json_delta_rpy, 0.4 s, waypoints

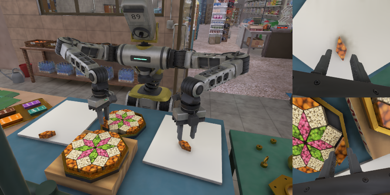R 453 -46 74, 0 0 -100, 98 -20 0, 26. L 447 315 71, 1 0 -100, -54 84 0, 43. Base. Camera 1028 349 518, -85 -29 -44, -32 95 0

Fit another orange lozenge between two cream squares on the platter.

{"right": {"position": {"x": -1.1, "y": 0.2, "z": -9.4}, "rotation": {"roll": 0.0, "pitch": 0.0, "yaw": 0.1}, "grip": 0.21}, "left": {"position": {"x": -0.5, "y": -0.9, "z": -8.6}}}
